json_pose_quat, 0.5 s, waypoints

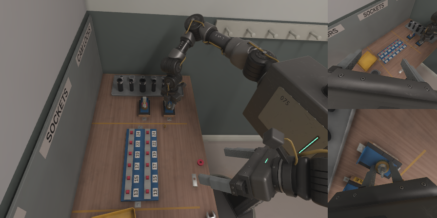R 313 -499 50, 0 0 -100, -46 89 0, 36. L 472 62 515, 47 -63 -62, -88 -40 -26, 110. Base. Camera 689 191 935, -29 -58 -76, -93 36 7
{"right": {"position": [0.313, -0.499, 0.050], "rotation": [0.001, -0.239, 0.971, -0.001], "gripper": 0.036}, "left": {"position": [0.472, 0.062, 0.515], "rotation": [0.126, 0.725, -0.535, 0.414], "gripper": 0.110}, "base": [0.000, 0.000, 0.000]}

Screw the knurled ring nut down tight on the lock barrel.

{"right": {"rotation": [0.001, -0.010, 1.000, -0.001], "gripper": 0.026}}
